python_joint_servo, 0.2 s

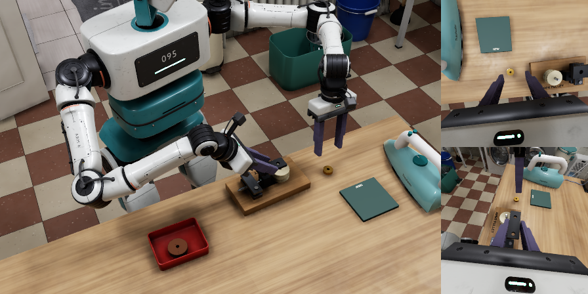R joints 62 24 -59 103 -103 68 -12, 473 78 1002, 14 69 -71, 98 -19 0, 31. L joints 84 54 -77 97 -94 89 33, 512 271 975, 12 -10 -99, -16 -98 7, 60. Torso joints 382. Base. Camera 1206 -596 2078, -57 41 -71, 61 79 -4
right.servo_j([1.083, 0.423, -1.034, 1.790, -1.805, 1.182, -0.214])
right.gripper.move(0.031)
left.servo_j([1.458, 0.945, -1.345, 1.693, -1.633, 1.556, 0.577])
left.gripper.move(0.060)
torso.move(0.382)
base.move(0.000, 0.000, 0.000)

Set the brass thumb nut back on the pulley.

right.servo_j([1.061, 0.371, -1.082, 1.818, -1.890, 1.156, -0.134])
right.gripper.move(0.000)
left.servo_j([1.446, 0.884, -1.381, 1.607, -1.658, 1.598, 0.669])
